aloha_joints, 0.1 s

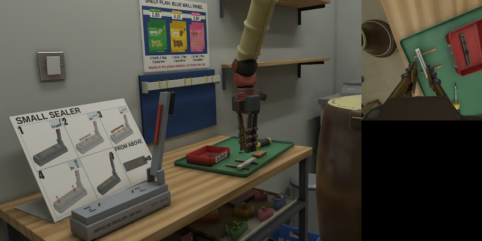R joints 5 34 41 74 1 32 -105, 634 -49 81, -1 1 -100, 99 16 -1, 25. Torso joints 354. Camera -318 636 380, 90 -41 -17, -42 -90 -5
[0.085, 0.586, 0.712, 1.287, 0.011, 0.564, -1.829, 0.19, 0.354]

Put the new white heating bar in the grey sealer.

[0.087, 0.587, 0.714, 1.289, 0.004, 0.560, -1.990, 0.19, 0.354]
